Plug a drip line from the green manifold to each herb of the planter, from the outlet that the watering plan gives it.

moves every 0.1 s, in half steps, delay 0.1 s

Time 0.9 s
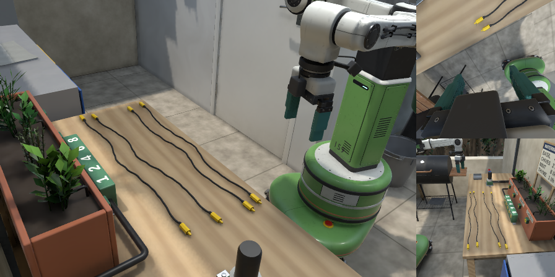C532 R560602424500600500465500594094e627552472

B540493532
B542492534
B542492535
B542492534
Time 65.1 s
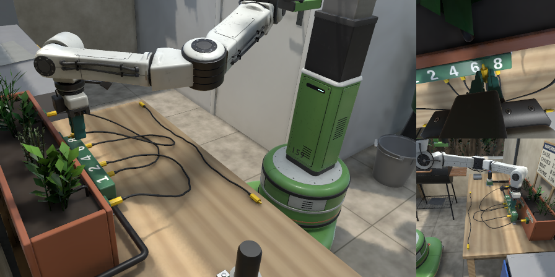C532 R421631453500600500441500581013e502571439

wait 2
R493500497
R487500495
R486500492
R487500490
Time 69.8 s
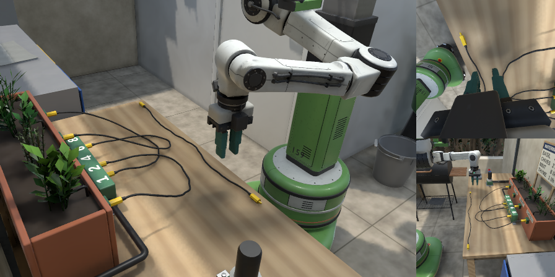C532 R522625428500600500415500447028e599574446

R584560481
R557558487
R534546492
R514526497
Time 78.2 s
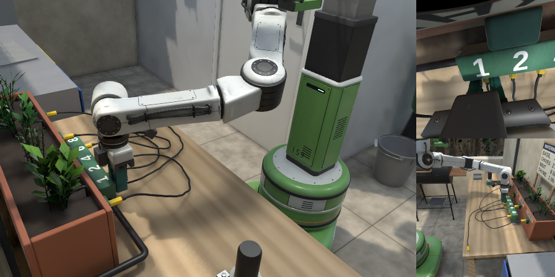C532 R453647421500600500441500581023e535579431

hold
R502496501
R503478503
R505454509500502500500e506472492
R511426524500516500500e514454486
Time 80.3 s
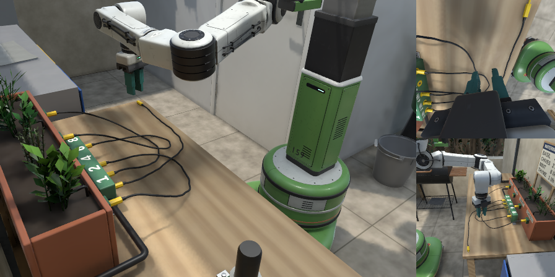C532 R449623513500600500556500583027e494567444

R488522627500534500500
R489542615500520500500
R492558596
R494562567e469534554
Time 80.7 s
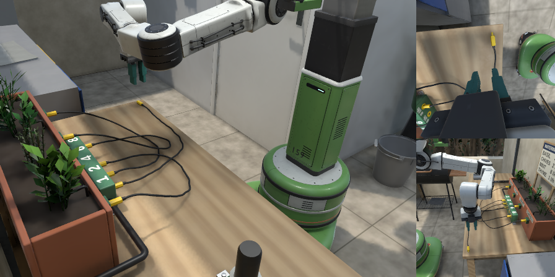C532 R447628540500600499575500566027e475571463

R496552540e485524531
R497528516
hold
hold
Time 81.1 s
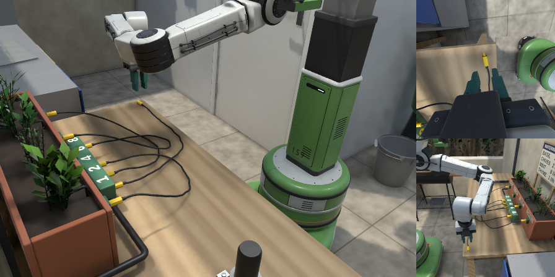C532 R446639550500600499575500566027e470576471

hold
hold
R500520500
R502542501
R503560499
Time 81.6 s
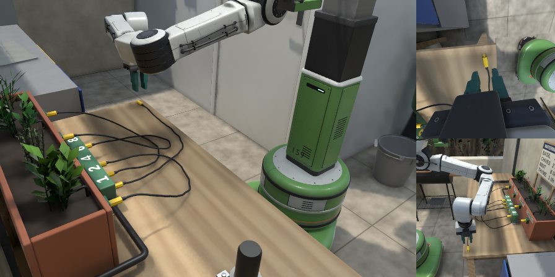C532 R446640550500600500575500566027e470577471

R502568501500502500500
R500560500
R500542500
R501520498
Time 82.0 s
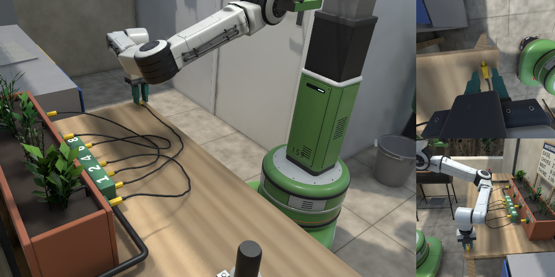C532 R446653550500600500576500566027e472584472

hold
R500502500
R500502500500500500474
hold
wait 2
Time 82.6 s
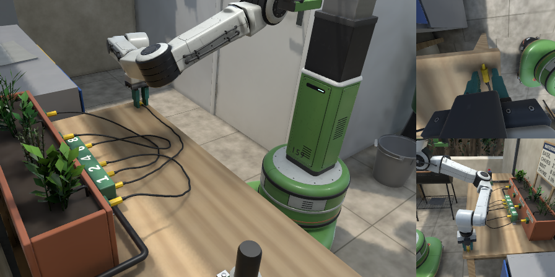C532 R446656550500600500576500566026e473586472

hold
hold
hold
hold
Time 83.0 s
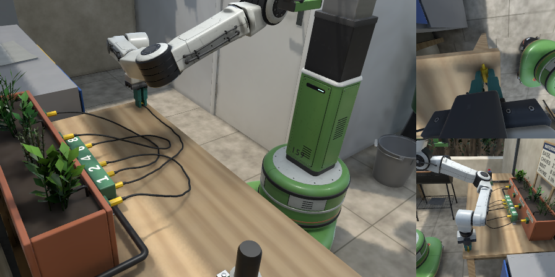C532 R446656550500600500576500566013e473586472

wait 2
R500482500e494484498
R500456496e492470492
R500422485e496456479
R502402470e504448465
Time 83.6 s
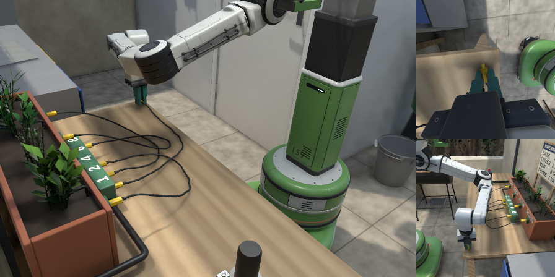C532 R446652549500600500576500566013e472583472

R502394449e516444451
R502398427501498498500e531442437
R503416406501488498500e548448427
R505436389500478500500
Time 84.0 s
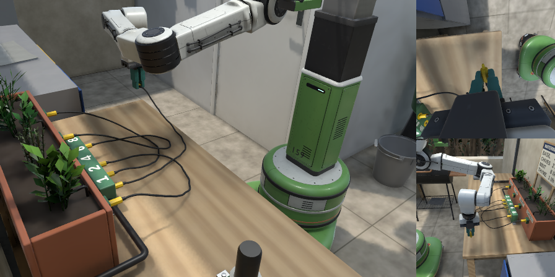C532 R446630539500600500575500566013e475571462

R505462379500462500500
R504482372498448499500
R505496370498442499500e592496435
R505498370500442500500e596496441
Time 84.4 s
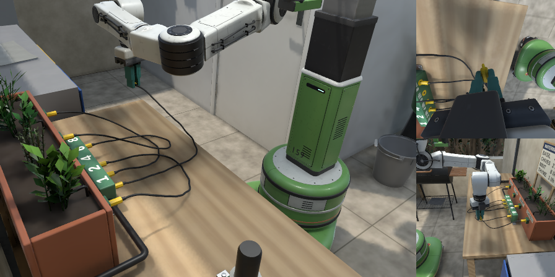C532 R447621514500600500555500583013e492567445

R505500370500442500500e592498452
R505500370500442500500e588500461
R506500368498442499500e580498469
R504500367498440499500e574496474
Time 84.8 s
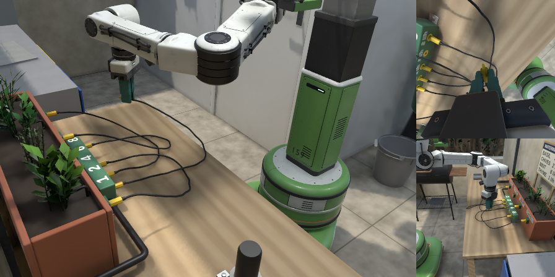C532 R448621486500600501516499599013e512566434

R503500369498440499500
R505500370500442500500
R505500370500442500500
R504500372498444499500e538496492
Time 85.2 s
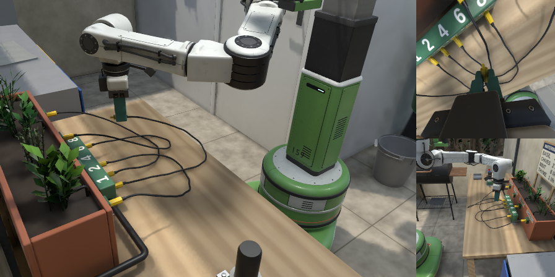C532 R448621458500600501472500596013e526566430

R501508379497456501500e519492495
R495518392497470501500
R489536417
R480548444500496500500
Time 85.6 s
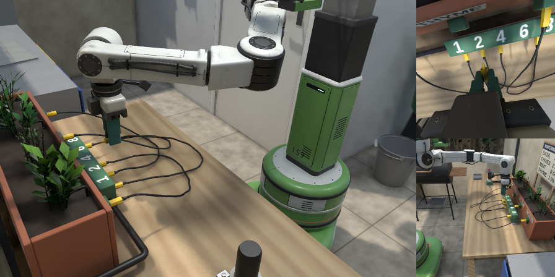C532 R448623432500600500442500582013e531566429

R475540466
R474522478
R482508490
hold
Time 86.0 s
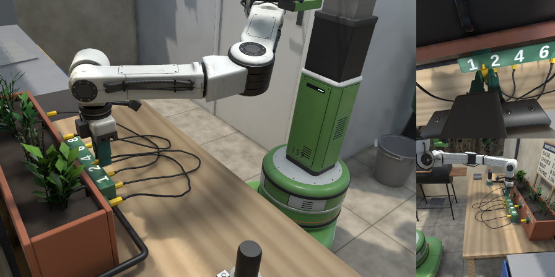C532 R444631423500600501441500581013e526569430

R500498500
hold
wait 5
R494500498
R489500495
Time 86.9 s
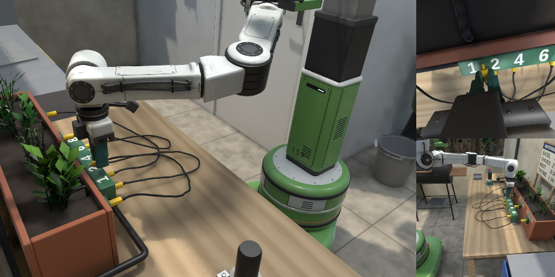C532 R443631423500600500441500581013e525570430

R486498492
R486498492
R485498489
R484500487
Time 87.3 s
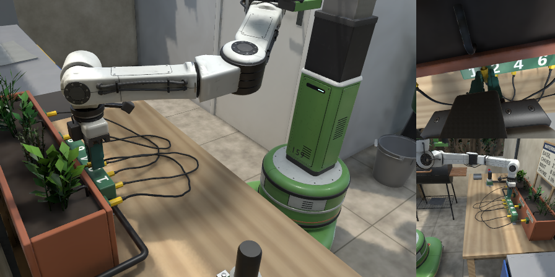C532 R440631421500600501441500581013e522569431

R481500488
R481500488
R485500489
R488500493
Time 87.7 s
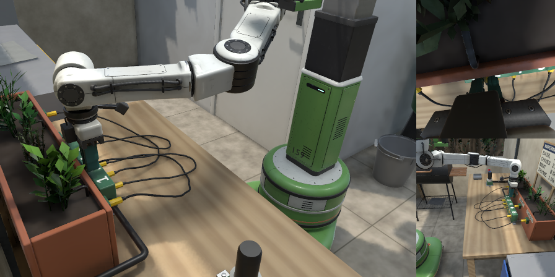C532 R438631420502600501441500581013e519569432

R496500498496500505500e506494496
R505500504e516496494
Re515498495
R505498504
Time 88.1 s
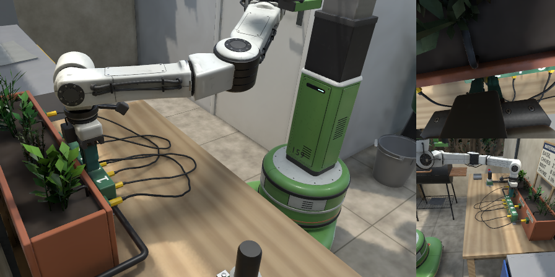C532 R438631420501600500441500581013e520568431

hold
hold
R501498503
R499498502501500498514
hold
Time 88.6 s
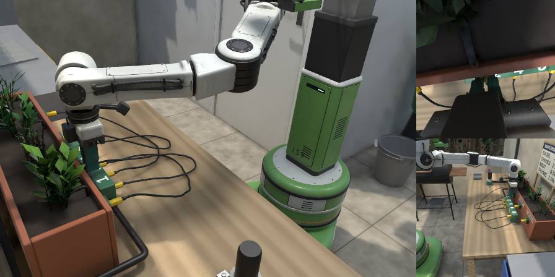C532 R438631420500600500441500581013e520568431

hold
hold
hold
hold
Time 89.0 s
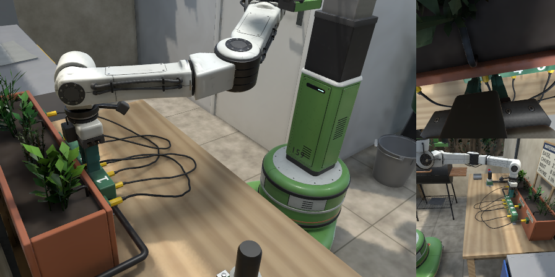C532 R438631420500600500441500581027e520568432

R502496501
R504482502
R507462505
R520440515
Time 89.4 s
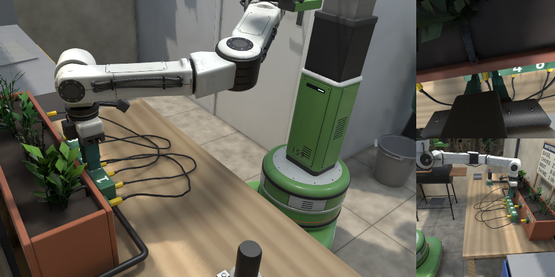C532 R439629420500600500441500581027e520568431

R535426525500500500533
R558430542e563470483
R574442555e573484485
R583458561
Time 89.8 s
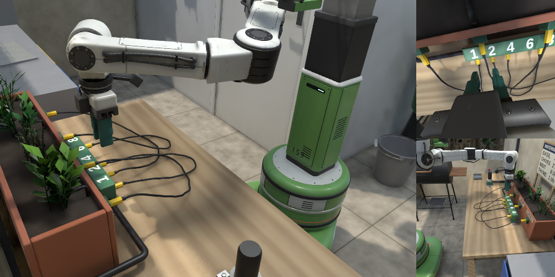C532 R448615427500600499441501581033e528562428

R577470559
R562482548
R544490534
R525496519
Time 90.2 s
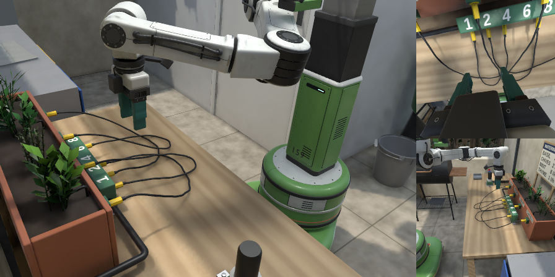C532 R463609438500600499441501581060e543562427

hold
hold
hold
hold
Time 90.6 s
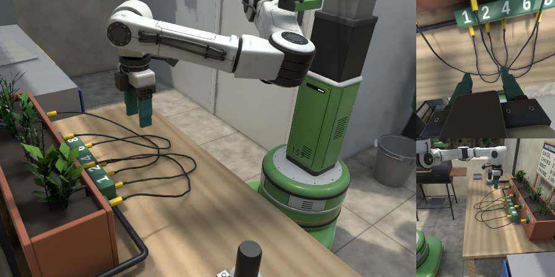C532 R465609439500600500441500581060e545562427

hold
hold
hold
hold
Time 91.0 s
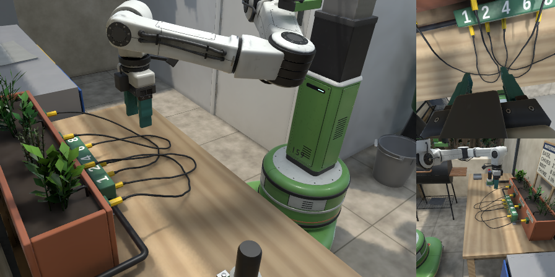C532 R465609439500600500441500581060e545562427

hold
hold
hold
hold
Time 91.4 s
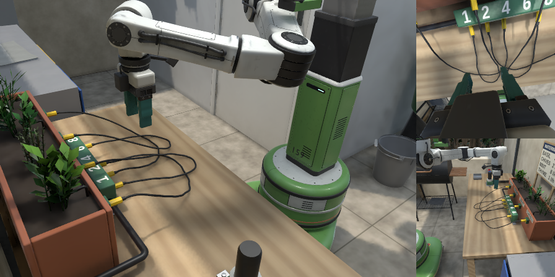C532 R464609439500600500441500581060e545562427

done
